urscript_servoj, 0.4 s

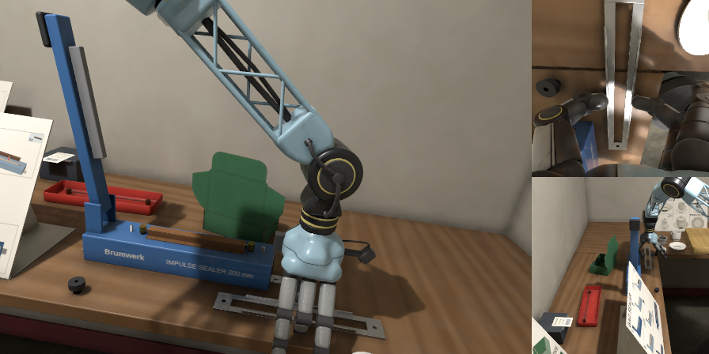R joints -12 55 -46 102 53 48 100, 686 -238 10, -1 1 -100, -95 -32 0, 36, tips 0 -32 158, 30 117 163, 0 28 160, -30 117 164. Torso joints 475. Camera 201 -344 437, 87 36 -34, 43 -90 12
servoj([-0.2050, 0.9582, -0.8064, 1.7780, 0.9219, 0.8425, 1.7536])
rq_move(194)
set_thumb([0.000, -0.032, 0.158])
set_index([0.030, 0.117, 0.163])
set_middle([0.000, 0.028, 0.160])
set_ring([-0.030, 0.117, 0.164])
set_torso([0.475])

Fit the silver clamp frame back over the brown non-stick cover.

servoj([-0.2128, 0.9446, -0.8154, 1.7824, 0.9108, 0.8510, 1.7613])
rq_move(220)
set_thumb([0.000, -0.029, 0.157])
set_index([0.030, 0.113, 0.165])
set_middle([0.000, 0.024, 0.159])
set_ring([-0.030, 0.119, 0.163])
